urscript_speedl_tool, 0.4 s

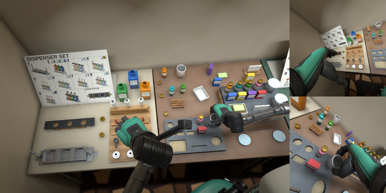R 285 966 423, 2 100 0, -6 0 100, 44, tips 15 17 124, 24 76 125, 6 77 125, -10 43 56, -22 42 51. L -52 630 216, -1 100 0, 54 0 -84, 96, tips 15 12 123, 21 -106 124, 4 -106 125, -13 -107 122, -28 -104 102. Base. Camera 1056, -5 87 50, 100 6 0

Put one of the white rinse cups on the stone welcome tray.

speedl(in_tool([0.002, 0.000, 0.025, 0.00, 0.00, 0.00]), a=5) # right
rq_move(178) # right
set_thumb([0.000, 0.000, 0.000]) # right
set_index([0.000, 0.000, 0.000]) # right
set_middle([0.000, 0.000, 0.000]) # right
set_ring([0.000, 0.000, 0.000]) # right
set_little([0.000, 0.000, 0.000]) # right
speedl(in_tool([0.000, 0.000, 0.000, 0.00, 0.00, 0.00]), a=5) # left
rq_move(0) # left
set_thumb([0.000, 0.000, 0.000]) # left
set_index([0.000, 0.000, 0.000]) # left
set_middle([0.000, 0.000, 0.000]) # left
set_ring([0.000, 0.000, 0.000]) # left
set_little([0.000, 0.000, 0.000]) # left
set_base([0.000, 0.000, 0.000])
